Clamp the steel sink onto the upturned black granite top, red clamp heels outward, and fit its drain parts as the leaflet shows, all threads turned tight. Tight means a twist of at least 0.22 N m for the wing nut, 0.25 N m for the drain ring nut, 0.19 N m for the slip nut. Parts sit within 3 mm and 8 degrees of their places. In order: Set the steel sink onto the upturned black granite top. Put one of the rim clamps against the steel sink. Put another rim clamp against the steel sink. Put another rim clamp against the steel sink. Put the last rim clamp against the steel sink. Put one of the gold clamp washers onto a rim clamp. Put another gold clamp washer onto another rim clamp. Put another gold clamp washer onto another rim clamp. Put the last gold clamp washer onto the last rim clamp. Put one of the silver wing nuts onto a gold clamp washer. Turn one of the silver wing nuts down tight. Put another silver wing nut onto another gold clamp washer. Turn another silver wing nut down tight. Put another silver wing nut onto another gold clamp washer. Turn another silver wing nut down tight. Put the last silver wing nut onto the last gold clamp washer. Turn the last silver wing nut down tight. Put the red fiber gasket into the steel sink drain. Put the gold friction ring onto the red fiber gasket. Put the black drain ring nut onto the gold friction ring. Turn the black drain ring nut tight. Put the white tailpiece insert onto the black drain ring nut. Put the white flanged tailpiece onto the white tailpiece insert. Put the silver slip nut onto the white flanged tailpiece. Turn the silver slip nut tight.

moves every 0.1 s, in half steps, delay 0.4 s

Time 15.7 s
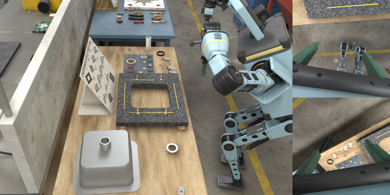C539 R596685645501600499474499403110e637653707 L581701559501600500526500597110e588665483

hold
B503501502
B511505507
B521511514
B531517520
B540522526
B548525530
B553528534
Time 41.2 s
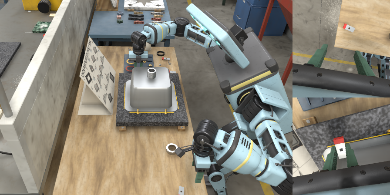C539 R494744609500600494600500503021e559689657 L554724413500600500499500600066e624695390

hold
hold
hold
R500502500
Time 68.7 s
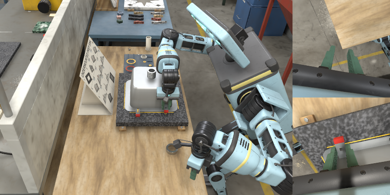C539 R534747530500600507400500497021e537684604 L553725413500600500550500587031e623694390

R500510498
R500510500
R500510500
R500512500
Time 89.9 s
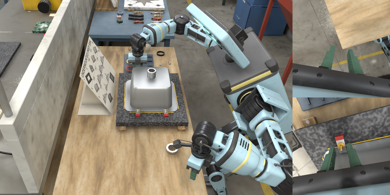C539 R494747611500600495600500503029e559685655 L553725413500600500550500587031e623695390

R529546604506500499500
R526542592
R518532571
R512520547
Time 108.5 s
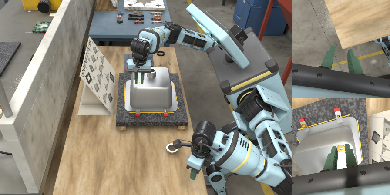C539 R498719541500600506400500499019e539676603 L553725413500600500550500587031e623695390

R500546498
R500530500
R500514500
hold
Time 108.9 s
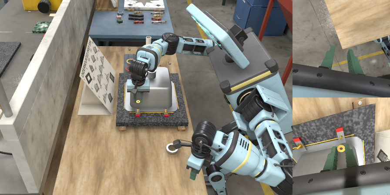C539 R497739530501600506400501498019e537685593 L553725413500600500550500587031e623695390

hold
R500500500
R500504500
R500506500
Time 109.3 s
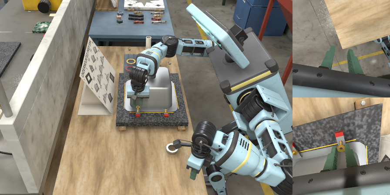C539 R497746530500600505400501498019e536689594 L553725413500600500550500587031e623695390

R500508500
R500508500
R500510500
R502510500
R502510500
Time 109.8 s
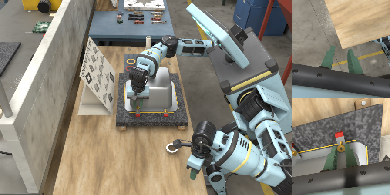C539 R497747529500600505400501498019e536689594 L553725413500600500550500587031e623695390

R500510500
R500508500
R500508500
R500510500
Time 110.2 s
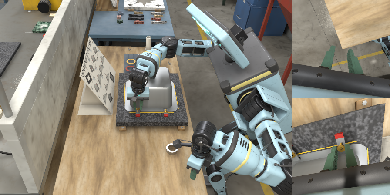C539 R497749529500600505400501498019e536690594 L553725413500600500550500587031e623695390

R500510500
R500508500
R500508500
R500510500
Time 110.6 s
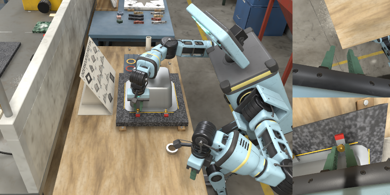C539 R497751529500600505400501498019e536691594 L553725413500600500550500587031e623695390

R500510500
hold
hold
R500502500500498500510
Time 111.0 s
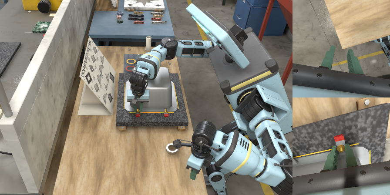C539 R497752529500600505400501498019e536692594 L553725413500600500550500587031e623695390

hold
hold
hold
R500494500
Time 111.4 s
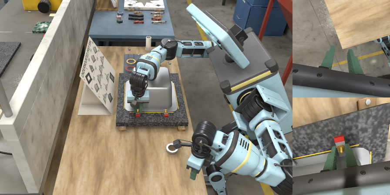C539 R497754529500600505400500498019e536693593 L553725413500600500550500587031e623695390

R500472500500502500500
R498444502500502500497
R501420508500504500500
R505404516500508500500
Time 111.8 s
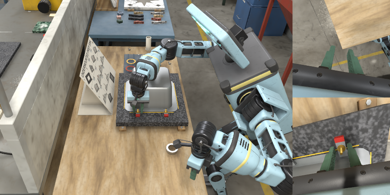C539 R497754529500600505400500497029e536693594 L553725413500600500550500587031e623695390

R508390525500516500500
R514386541500526500500
R522402568500546500500
R528422592500566500500
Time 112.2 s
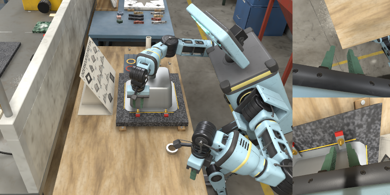C539 R497743530500600505400500499026e537687594 L553725413500600500550500587031e623695390

R533442608500582500500e525462602
R536456611502592500500e533468606
R535474609502598498500e537482603
R533488606500602498500e541492601
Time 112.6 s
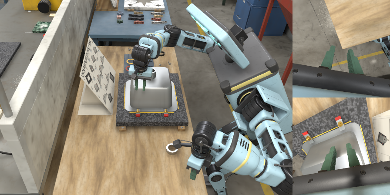C539 R500720539501600505402500520026e539675604 L553725413500600500550500587031e623695390

R531498604500602498500e547500598
R533506602500602498500e552502592
R533518600500602500500e556508588
R530528598500600500500e562516587
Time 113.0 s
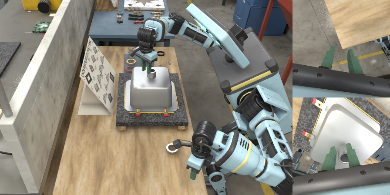C539 R507710560503600504429500570026e545669626 L553725413500600500550500587031e623695390

R531540602500600498500e567526585
R531552604500600498500e573536582
R531564602500594500500e577540574
R528574598500588500500
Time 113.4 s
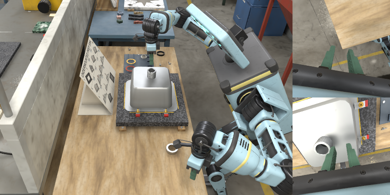C539 R514711586506600499508501600026e557670648 L553725413500600500550500587031e623695390

R528584590500576498500
R525592584500562498500
R523596580500550500500
R523596578500538500500
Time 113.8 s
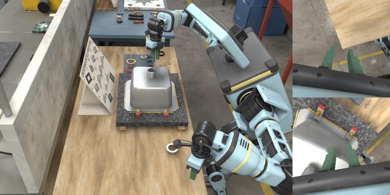C539 R521722608504600495574501568026e573677666 L553725413500600500550500587031e623695390

R520592571502524500500
R517582559502512500500
R512560541
R508538523
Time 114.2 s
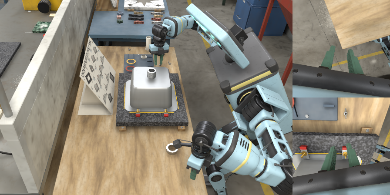C539 R526741627502600493597500524026e589688676 L553725413500600500550500587031e623695390

R503516510
R500504502
hold
hold
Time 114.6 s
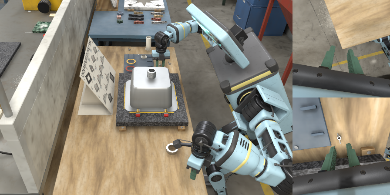C539 R530759641501600493599500512026e598695680 L553725413500600500550500587031e623695390

R500502500500494500495
R498504500500486500500
R496504502498480500500
R494504503498478500500
R496506502500478500500
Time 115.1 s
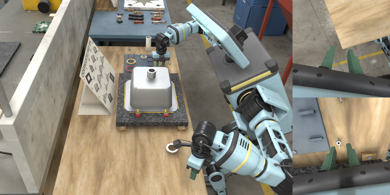C539 R531761642501600494599500513026e599695680 L553725413500600500550500587031e623695390

R496506500500478500500
R496508502500484500500
R498508502500492500500
R500510500
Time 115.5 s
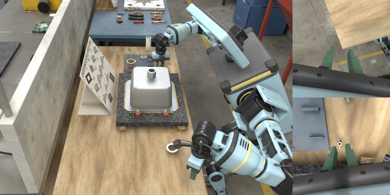C539 R530762642502600493597500526021e598695680 L553725413500600500550500587031e623695390

R500510500
R500510500e498494502
R500510500
R500508500
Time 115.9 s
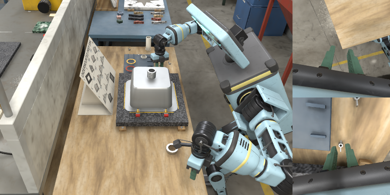C539 R529764643503600493593500537021e597696679 L553725413500600500550500587031e623695390

R502510500
R500510500
R500510500
R500510500
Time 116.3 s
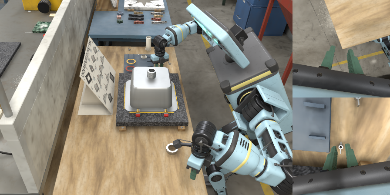C539 R529766643502600493593500537021e596695679 L553725413500600500550500587031e623695390

R500510500
R500510500
R500500500
hold
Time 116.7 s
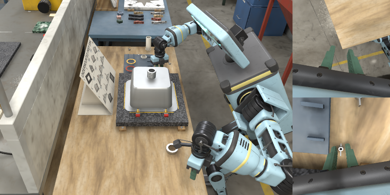C539 R529768643503600493593500537021e596695679 L553725413500600500550500587031e623695390

hold
hold
hold
hold
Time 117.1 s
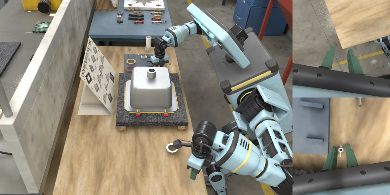C539 R529769643503600494593500537021e596696679 L553725413500600500550500587031e623695390

hold
R500500500500500500479
hold
hold
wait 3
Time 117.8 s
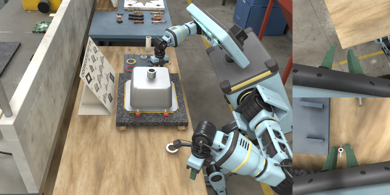C539 R529769643503600493593500537016e596696679 L553725413500600500550500587031e623695390

R500486500
R500470496
R502456482500504500500
R503442464500512500500
R505426437500520500500
R507418415500528500500
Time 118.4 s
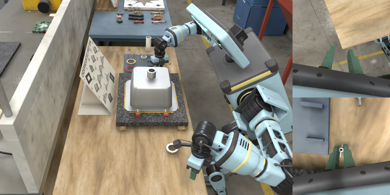C539 R529768643503600493593500537012e596695679 L553725413500600500550500587031e623695390

R510430401500534500500
R509448397500534500500e448464476
R507472413500526500500
R504490435498516500500
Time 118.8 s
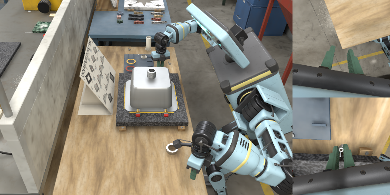C539 R530755634502600493596500529012e595693679 L553725413500600500550500587031e623695390

R503510464
R501520488
R500516500
hold
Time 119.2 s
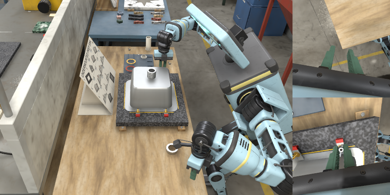C539 R532743614500600494600501506012e585687674 L553725413500600500550500587031e623695390

hold
hold
R498500502
R496504502
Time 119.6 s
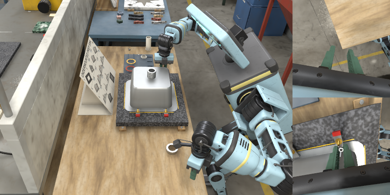C539 R533746609500600493600500503012e582687673 L553725413500600500550500587031e623695390

R494506503
R494506503
R494506503
R498508502
R500508500
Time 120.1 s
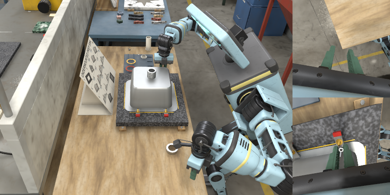C539 R532746609500600493600501503012e582687673 L553725413500600500550500587031e623695390

R500510500
R500510500
R500508500
R500508500
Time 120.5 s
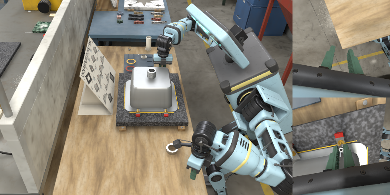C539 R531748610500600493600501504012e581688673 L553725413500600500550500587031e623695390

R500508500
R500508500
R500510500
R500508500
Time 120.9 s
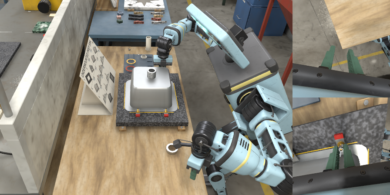C539 R531750610500600493600501504012e581688673 L553725413500600500550500587031e623695390

hold
hold
R500502500500500500530
hold
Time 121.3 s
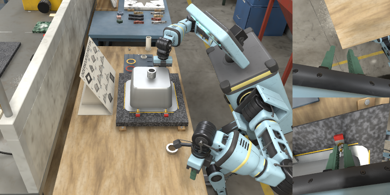C539 R531752610500600493600501504012e581689673 L553725413500600500550500587031e623695390

hold
hold
hold
hold
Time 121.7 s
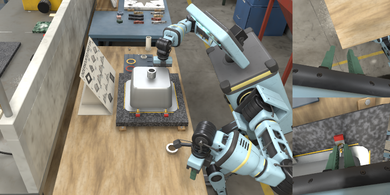C539 R531752610500600493600500504020e581689673 L553725413500600500550500587031e623695390

R493498491492500499500
R480498472478500498500
R467498469476500498500
R460498483
R464500497496500500500
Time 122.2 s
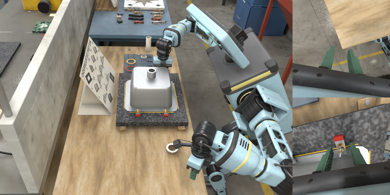C539 R531752610500600493600501504042e581689673 L553725413500600500550500587031e623695390

R473500508
R484500525
R494500547
R500500550
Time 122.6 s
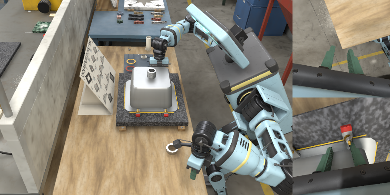C539 R525752605501598480600499504043e578690671 L553725413500600500550500587031e623695390

R507502538
R519502516e523498512
R533500505e525498514
R536500499e523502512
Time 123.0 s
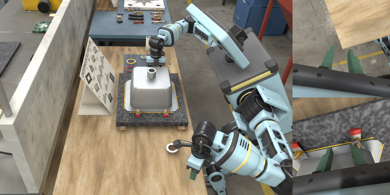C539 R521752609501598479600500503042e579690672 L553725413500600500550500587031e623695390

R530500493e513504507
R514498477e494498497
R506500453e475492484
R498500448
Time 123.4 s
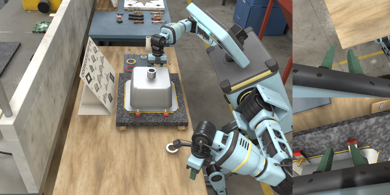C539 R524752614500598479600501503041e585691675 L552725413500600500550500587031e623694390

R491498463
R481498484
R467500495
R464500501
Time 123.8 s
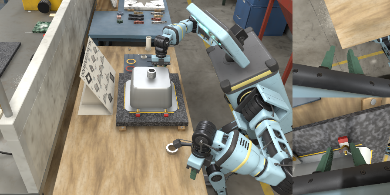C539 R529752611501598479600500503042e584690675 L553724413500600500550500587031e623695390

R473500508
R484500525
R494500547
R500502552
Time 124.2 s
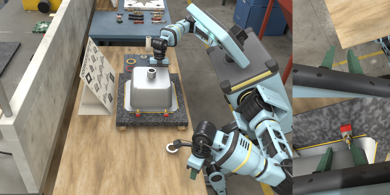C539 R525752605501598479600499503043e578690671 L553724413500600500550500587031e623695390

R507502538
R519500516
R533500505
R534500499
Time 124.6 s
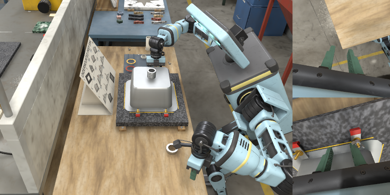C539 R521752609501598479600500503042e579690672 L553725413500600500550500587031e623695390

R528500494
R516498477
R506500453e473488486 Le500500502
R500500448
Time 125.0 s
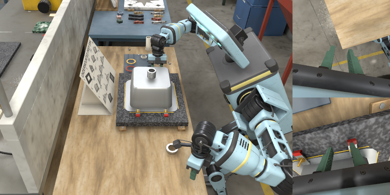C539 R524752614500598479600500503041e585691675 L553725413500600500550500587031e623695390

R493498462
R481500484
R467500495
R464500501
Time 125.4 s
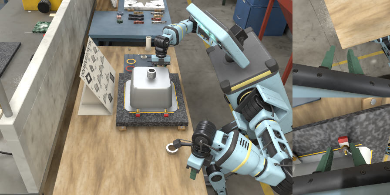C539 R529752610501598479600500503042e584691675 L553724413500600500550500587031e623695390

R471500509
R482500524
R494500547
R502500552
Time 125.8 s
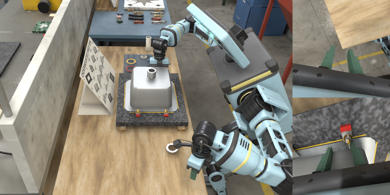C539 R525752604501598479600499503043e578690671 L553725413500600500550500587031e623695390

R507502540
R517502517
R532500503
R536500499
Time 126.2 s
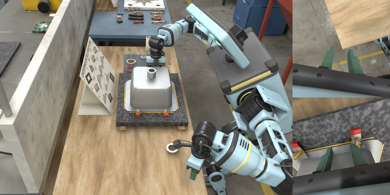C539 R521752609501598479600500503042e579690672 L553725413500600500550500587031e623695390

R528500494
R514500477
R506500453e473488486 Le500500502
R500498448
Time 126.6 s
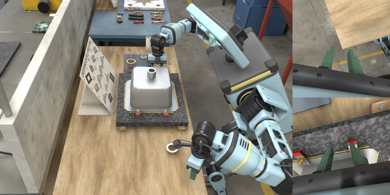C539 R525752614500598479600500503041e585691675 L552725413500600500550500587031e623695390

R493498462
R481500484
R467500495
R464500501
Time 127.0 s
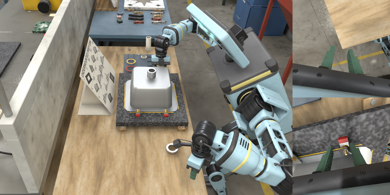C539 R529752610501598479600500503042e584691675 L553724413500600500550500587031e623695390

R471500509
R484500525
R494500547
R500500552
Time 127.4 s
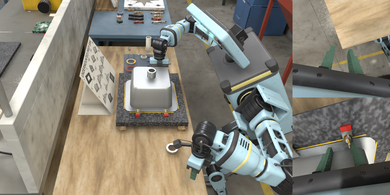C539 R525752604501598479600499503043e578690671 L553725413500600500550500587031e623695390

R507502538
R519502516
R533500505
R534500499
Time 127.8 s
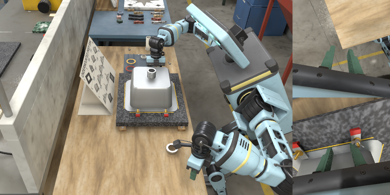C539 R521752608501598479600500503042e579690672 L553725413500600500550500587031e623695390

R528500494
R516500477
R506500453e473488486 Le498500500
R497500446
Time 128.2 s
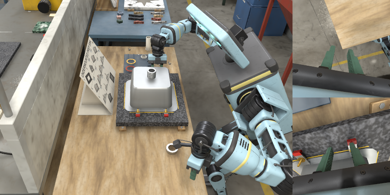C539 R525752614500598479600500503041e585691675 L552725413500600500550500587031e623695390

R491498461
R482500481
R476500498
R471500509
